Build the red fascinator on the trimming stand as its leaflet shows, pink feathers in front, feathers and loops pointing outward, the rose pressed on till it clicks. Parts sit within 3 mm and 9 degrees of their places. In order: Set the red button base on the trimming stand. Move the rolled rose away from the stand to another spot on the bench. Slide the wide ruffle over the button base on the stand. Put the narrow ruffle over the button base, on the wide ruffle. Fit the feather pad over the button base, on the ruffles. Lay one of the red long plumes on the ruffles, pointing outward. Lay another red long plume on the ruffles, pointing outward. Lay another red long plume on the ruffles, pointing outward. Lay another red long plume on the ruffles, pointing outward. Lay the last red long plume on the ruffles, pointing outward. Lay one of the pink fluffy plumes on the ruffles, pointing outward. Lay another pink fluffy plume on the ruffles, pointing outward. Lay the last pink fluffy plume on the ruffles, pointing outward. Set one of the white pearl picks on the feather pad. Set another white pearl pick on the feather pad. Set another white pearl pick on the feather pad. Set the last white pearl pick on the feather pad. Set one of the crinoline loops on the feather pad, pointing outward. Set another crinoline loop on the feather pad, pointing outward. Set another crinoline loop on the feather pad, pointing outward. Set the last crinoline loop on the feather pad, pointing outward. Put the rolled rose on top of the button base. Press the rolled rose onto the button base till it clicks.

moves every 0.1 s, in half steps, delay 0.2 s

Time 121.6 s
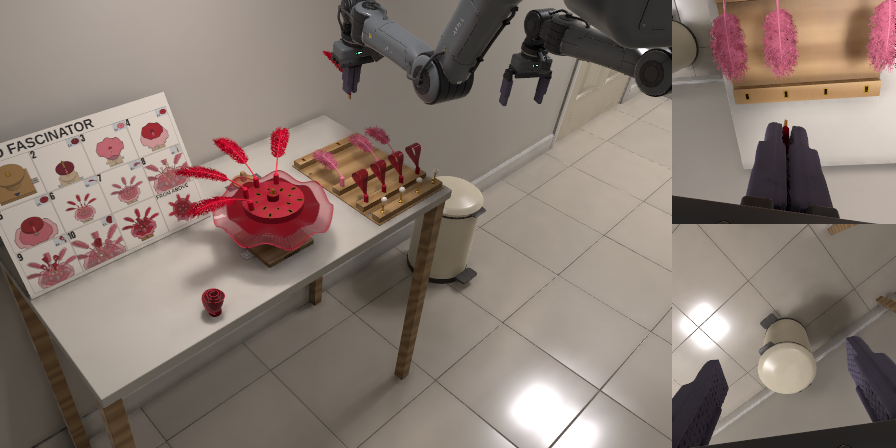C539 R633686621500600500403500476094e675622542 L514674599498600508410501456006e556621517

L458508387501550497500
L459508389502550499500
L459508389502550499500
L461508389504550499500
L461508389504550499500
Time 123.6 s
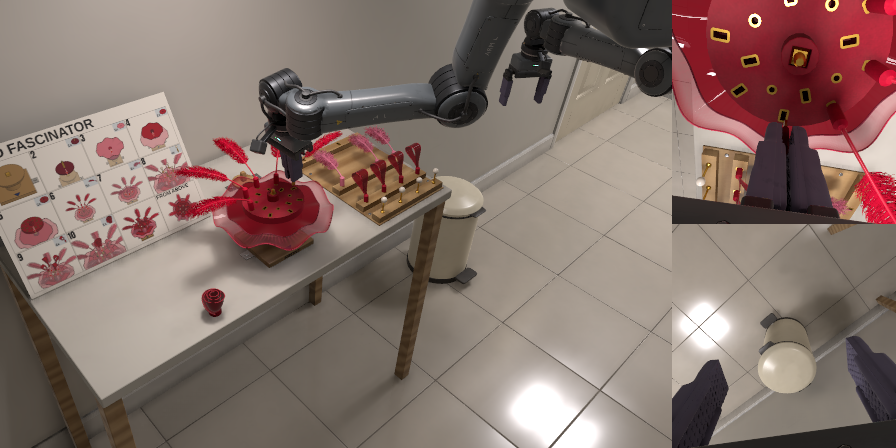C539 R633686622500600500403500476094e675622542 L486686519511599511429500571006e562625506

L500514500
hold
hold
hold
L500502500500500500516
hold
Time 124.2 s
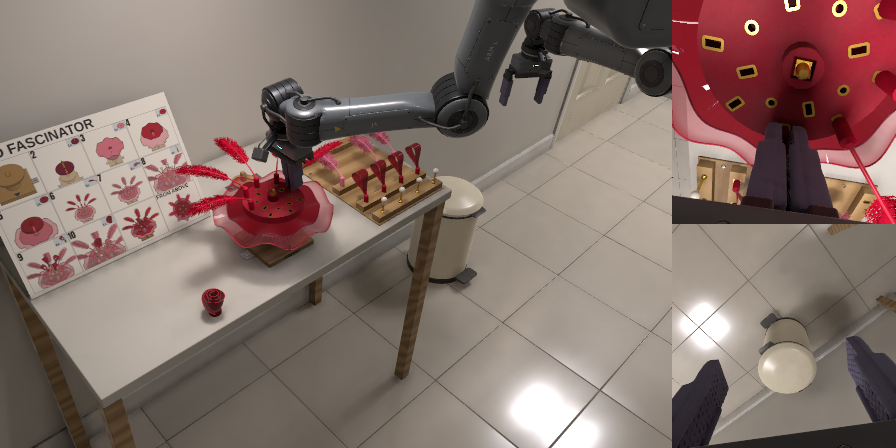C539 R633686621500600500403500476094e675622542 L486691519510599510429500571006e562626499

L500500500
hold
hold
hold
hold
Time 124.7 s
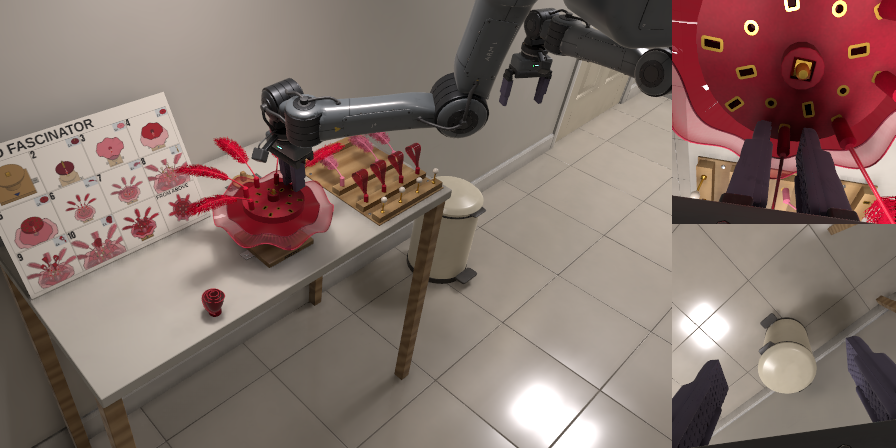C539 R633686621500600500403500476094e675622542 L486691519510599510429500571022e562626499

hold
L500480500
L501460502
L500450506501496504500
L503448509503490508500
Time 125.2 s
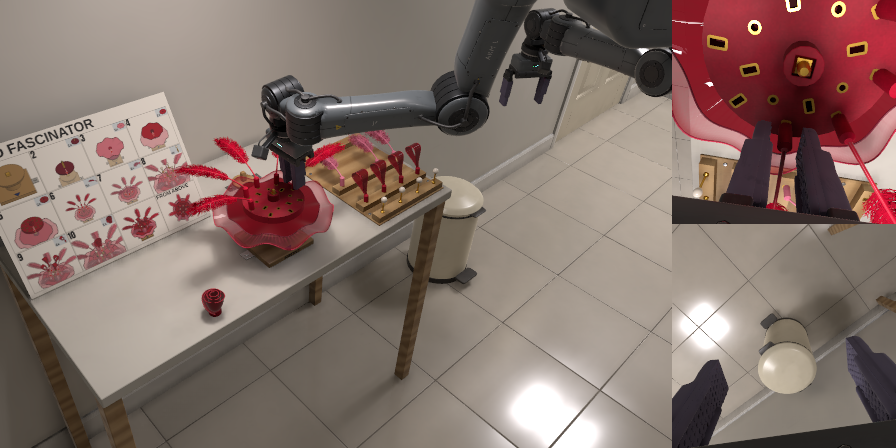C539 R633686621500600500403500476094e675622542 L486688519510599510429500571022e562626501

L518454528501470508500
L532462553500446506495
L545470571500426500500
L551474582499414496500
L554480585498408494500
